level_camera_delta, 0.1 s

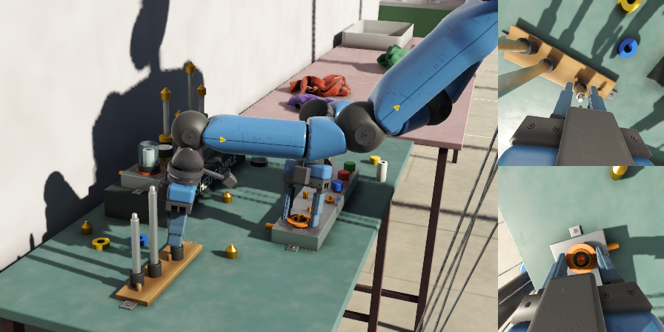R 129 603 1297, -12 96 -25, -90 0 44, 56. L -129 593 1176, -14 99 1, 3 0 100, 32. Base. Camera 655, 1 35 94, 100 -3 0

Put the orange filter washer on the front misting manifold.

R500500500500500500492 L500506500500500500500 B500500500
